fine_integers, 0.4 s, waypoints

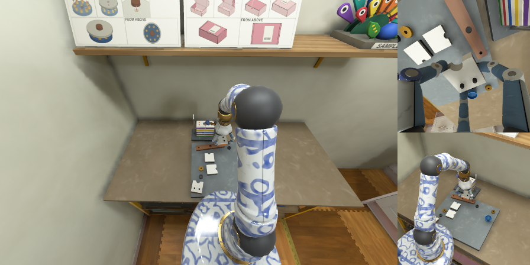R 504 23 156, 1 -4 -100, 61 -79 4, 64, tips 0 -42 146, 32 19 146, -35 20 146. Base. Camera 18 152 776, 66 1 -75, 1 -100 0
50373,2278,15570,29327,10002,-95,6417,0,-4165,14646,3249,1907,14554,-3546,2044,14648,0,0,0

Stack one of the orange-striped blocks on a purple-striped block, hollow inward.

55761,5146,22743,29541,9070,-48,4917,0,-3430,14526,2762,1565,14437,-2797,1355,14475,0,3,0
